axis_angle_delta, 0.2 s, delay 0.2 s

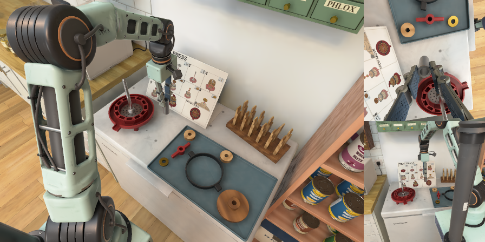R 515 123 225, 0 -1 -100, -100 7 0, 25. Base. Camera 27 -236 815, 55 32 -77, 51 -86 1

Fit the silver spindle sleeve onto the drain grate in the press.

position: -0.1 10.0 6.1; rotation: 0.09 -0.02 1.00 3.8; gripper: 0.1
base: 0.0 0.0 0.0
